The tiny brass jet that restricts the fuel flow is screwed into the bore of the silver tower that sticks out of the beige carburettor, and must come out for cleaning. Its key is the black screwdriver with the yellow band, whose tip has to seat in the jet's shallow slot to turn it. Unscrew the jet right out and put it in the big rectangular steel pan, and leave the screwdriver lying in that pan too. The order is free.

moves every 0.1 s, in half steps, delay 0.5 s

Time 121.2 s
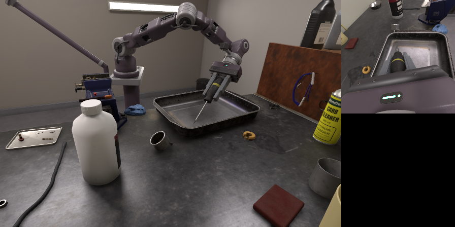C527 R538565414449562441425500566034e515498450

R500502500
R498506501
R498510501
R499512503
R499512503501500502500
R499508503
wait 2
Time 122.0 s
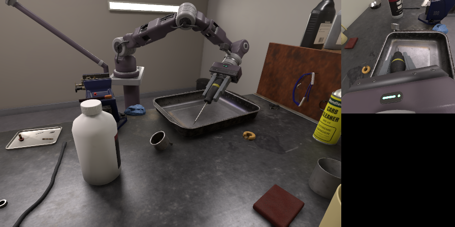C527 R538567414449562441425500566034e515499450

hold
R503508503500500500508
R507516508
R512530514
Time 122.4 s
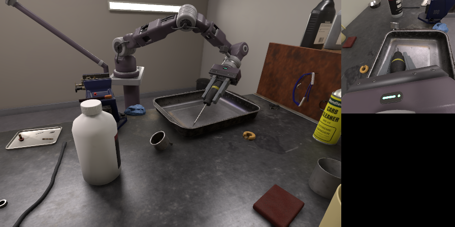C527 R538568415448561441425500566034e515500450

R516542519503500497508
R516546519
R516546517
R515542516
R511538511501500497508
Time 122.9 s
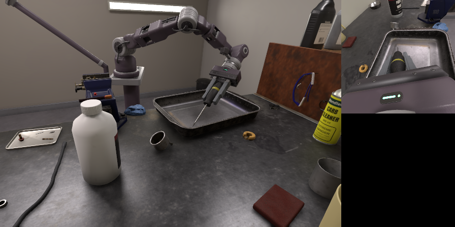C527 R539571416448561440425500566035e517503451

R507526506
R503516503
Re500508494
hold
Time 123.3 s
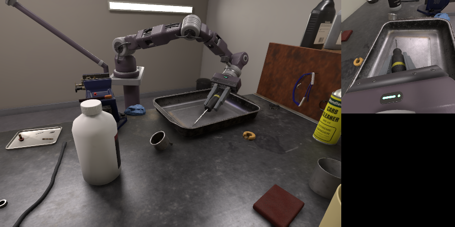C527 R542580420448561441425500566034e521510454

hold
R500500500500500500518
hold
hold
